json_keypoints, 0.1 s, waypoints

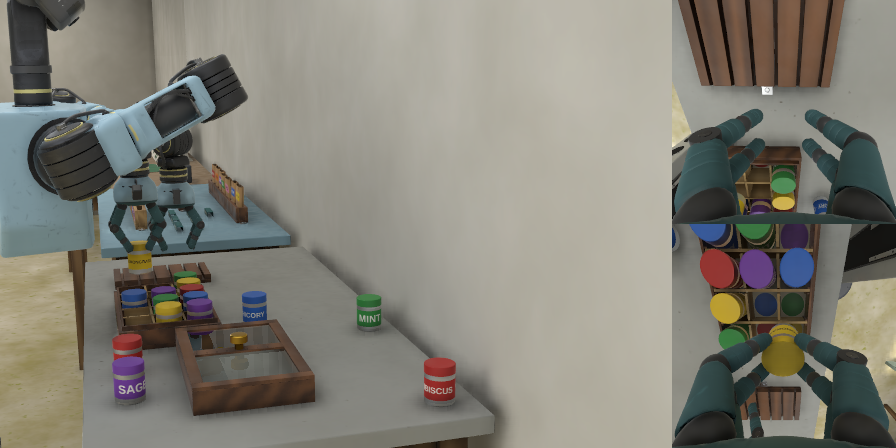R 249 136 141, 0 -1 -100, -98 21 0, 22, tips 19 -19 130, 19 18 130, -19 21 131, -19 -23 131. L 368 268 105, 0 0 -100, 98 -21 0, 43, tips 19 29 131, 19 -30 131, -19 -30 130, -19 29 131. Base. Camera -191 -1530 502, 46 87 -19, 88 -47 -1
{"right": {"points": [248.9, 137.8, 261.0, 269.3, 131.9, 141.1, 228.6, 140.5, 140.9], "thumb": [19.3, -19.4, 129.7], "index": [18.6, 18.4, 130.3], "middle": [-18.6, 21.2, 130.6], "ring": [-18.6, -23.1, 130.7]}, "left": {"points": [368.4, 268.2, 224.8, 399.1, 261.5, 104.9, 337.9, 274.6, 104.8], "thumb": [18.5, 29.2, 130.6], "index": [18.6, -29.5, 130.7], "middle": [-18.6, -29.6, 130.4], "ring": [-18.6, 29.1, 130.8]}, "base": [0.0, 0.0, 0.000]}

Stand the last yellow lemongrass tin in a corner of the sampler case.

{"right": {"points": [235.1, 156.0, 250.7, 249.1, 153.4, 130.7, 222.0, 159.1, 130.6], "thumb": [18.2, -8.8, 126.6], "index": [18.6, 1.4, 123.5], "middle": [-18.6, 3.7, 124.4], "ring": [-18.6, -3.8, 124.0]}, "left": {"points": [368.7, 267.5, 225.2, 399.6, 260.5, 105.2, 338.0, 273.9, 105.2], "thumb": [18.5, 29.3, 130.5], "index": [18.6, -30.6, 130.7], "middle": [-18.6, -30.9, 130.5], "ring": [-18.6, 29.4, 130.8]}, "base": [-0.2, 0.2, 0.000]}
